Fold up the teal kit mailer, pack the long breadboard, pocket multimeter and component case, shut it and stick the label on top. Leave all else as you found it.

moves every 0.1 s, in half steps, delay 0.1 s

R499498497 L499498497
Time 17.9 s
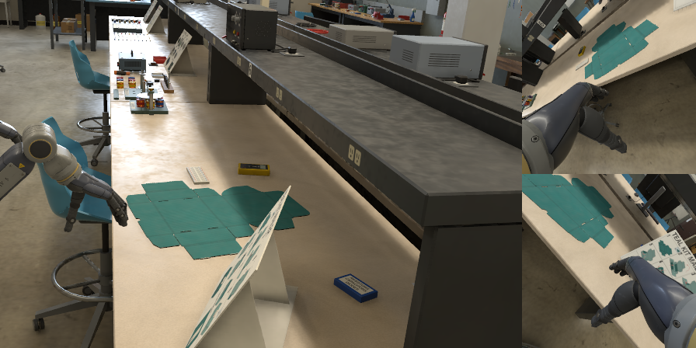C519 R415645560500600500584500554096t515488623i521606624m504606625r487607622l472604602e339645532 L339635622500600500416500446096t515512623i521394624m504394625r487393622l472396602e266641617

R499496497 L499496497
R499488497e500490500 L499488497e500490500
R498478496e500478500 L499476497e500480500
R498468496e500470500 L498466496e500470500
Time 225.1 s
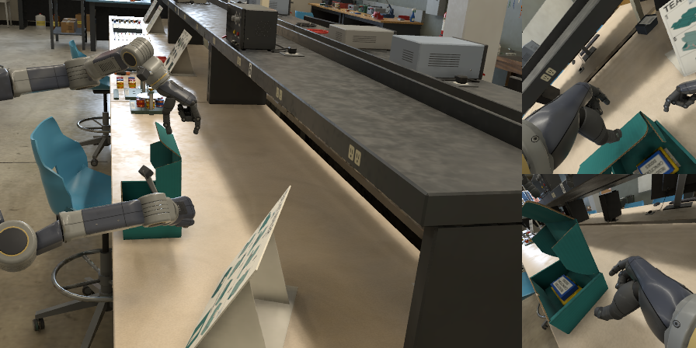C519 R451661613458561567580490559050t515503625i515591625m506544574r490540566l478539560e382644524 L454610646506600501400506496038t515489624i515417625m506456575r490460566l479461560e370585696

R522546556506478499500
R503542556506484499500
R485532553504490501500
R473520535 L497498501
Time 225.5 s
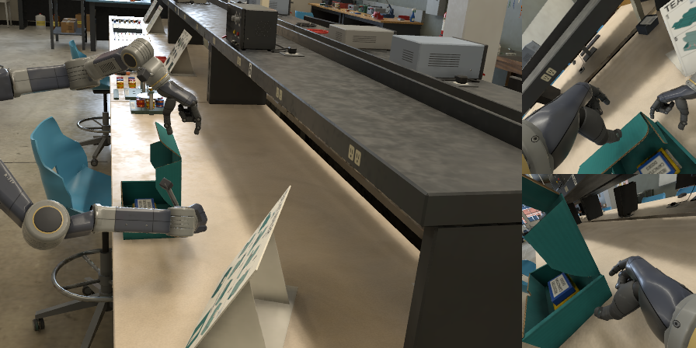C519 R454671626448557563571489569050t515503625i515591625m506544574r490540566l478539560e393638540 L454610646507600502400507496038t515489624i515417625m506456575r490460566l479461560e370586696

R470510518
R478504507
hold
R498498499
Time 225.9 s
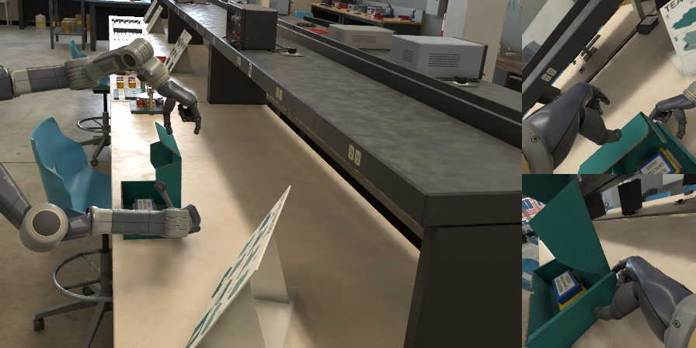C519 R449673630447557563571489570050t515503625i515591625m506544574r490540566l478539560e391641542 L454610646507600502400507496038t515489624i515417625m506456575r490460566l479461560e370586696

hold
hold
hold
R497498498
hold
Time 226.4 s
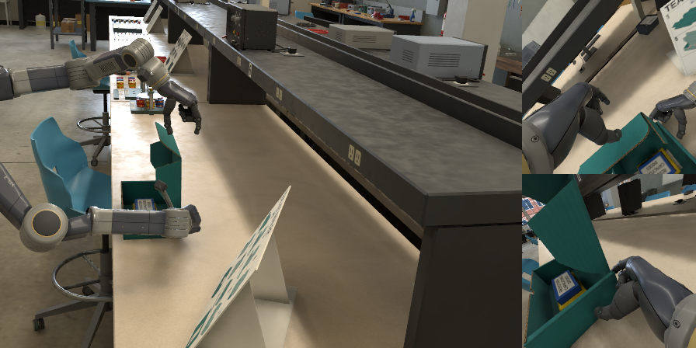C519 R450673630447557563571489570050t515503625i515591625m506544574r490540566l478539560e391641542 L454610646507600502400507496038t515489624i515417625m506456575r490460566l479461560e370586696

hold
hold
L489506498
L479514495
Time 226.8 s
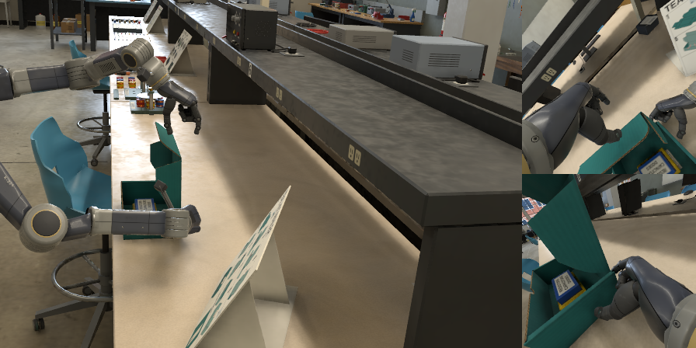C519 R450673630447557563571489570050t515503625i515591625m506544574r490540566l478539560e391641542 L454610646507600502400507496038t515489624i515417625m506456575r490460566l479461560e370586696

L468518493501502498500
L461522490
L446524487
L435526485e481510524
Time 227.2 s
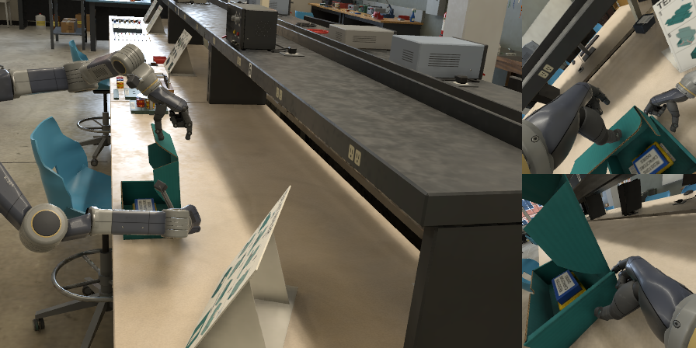C519 R450673630447557563571489570050t515503625i515591625m506544574r490540566l478539560e391641542 L447615644508600502400508497038t515489624i515417625m506456575r490460566l479461560e368588699

Re506494499 L431530484
R497498498 L434532484
L438538484
L443546488
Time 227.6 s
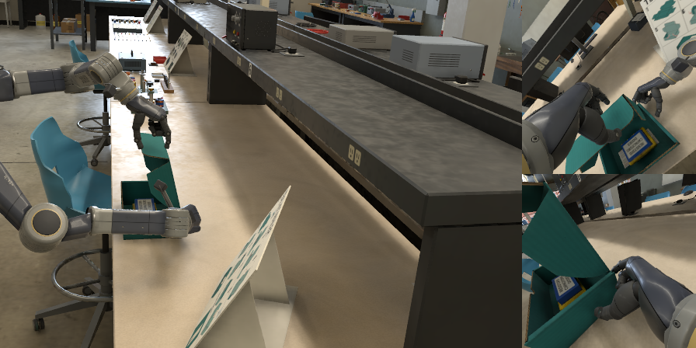C519 R450673630447557563571489570050t515503625i515591625m506544574r490540566l478539560e392641541 L433622640508600502400508497037t515489624i515417625m506456575r490460566l479461560e363591704

L449550489500500500500
L454552490502500497500
L457554492504500488500
L461554493506498477500
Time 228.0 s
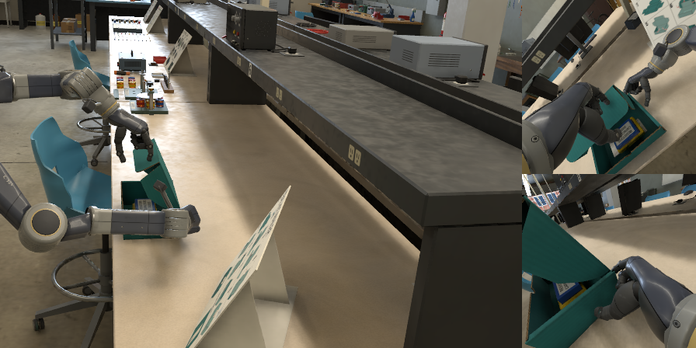C519 R449673630447557563571489570050t515503625i515591625m506544574r490540566l478539560e392641541 L422631637512599503401512497037t515489624i515419625m506456575r490460566l479461560e360597707

L463552494509498472500
L467550495509500472500e492528502
L476542496507500476500i499496501e494524501
L481534496505500479500e497524493
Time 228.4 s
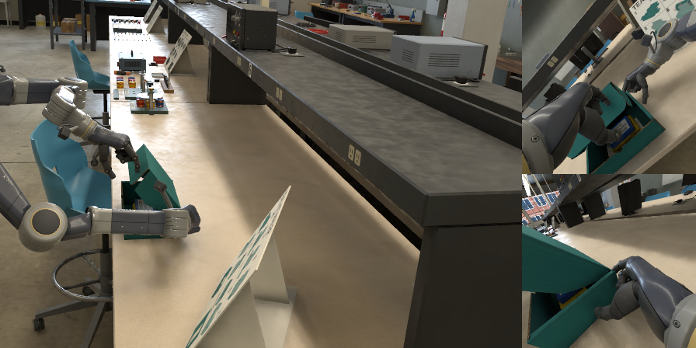C519 R449673630447557563571489570050t515503625i515591625m506544574r490540566l478539560e392641542 L415641636533594508406533498037t515489624i515419625m506456575r490460566l479461560e357604709

L489522498504500488500i499496500
Li500497500
hold
hold
